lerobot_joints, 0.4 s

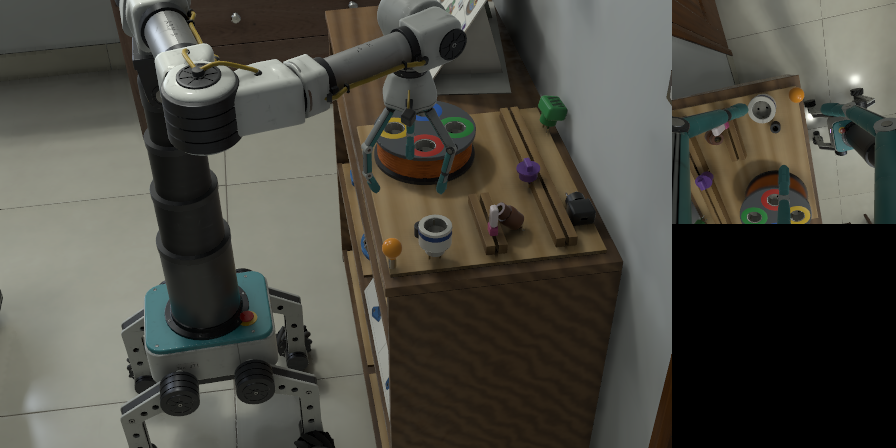R joints 77 86 -78 109 -91 90 68, 393 -416 192, -1 0 -100, -72 70 1, 106, tips 0 -59 200, 52 30 200, -52 30 200. Torso joints 445. Base. Camera 113 -1674 1174, 9 76 -64, 99 -16 -5
{"j1.pos": 77.4, "j2.pos": 85.8, "j3.pos": -77.7, "j4.pos": 109.5, "j5.pos": -91.0, "j6.pos": 90.1, "j7.pos": 67.7, "grip.pos": 61, "thumb_x.pos": 0.0, "thumb_y.pos": -58.8, "thumb_z.pos": 199.8, "index_x.pos": 51.6, "index_y.pos": 30.2, "index_z.pos": 199.8, "middle_x.pos": -51.5, "middle_y.pos": 29.8, "middle_z.pos": 199.8, "t1.pos": 444.9, "forward.pos": 0.0, "left.pos": 0.0, "turn_left.pos": 0.0}

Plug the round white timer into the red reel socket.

{"j1.pos": 73.7, "j2.pos": 82.0, "j3.pos": -79.4, "j4.pos": 103.0, "j5.pos": -93.7, "j6.pos": 84.6, "j7.pos": 43.1, "grip.pos": 46, "thumb_x.pos": 0.0, "thumb_y.pos": -48.4, "thumb_z.pos": 199.8, "index_x.pos": 41.2, "index_y.pos": 24.3, "index_z.pos": 199.8, "middle_x.pos": -41.1, "middle_y.pos": 24.1, "middle_z.pos": 199.8, "t1.pos": 444.9, "forward.pos": 0.0, "left.pos": 0.1, "turn_left.pos": 0.0}
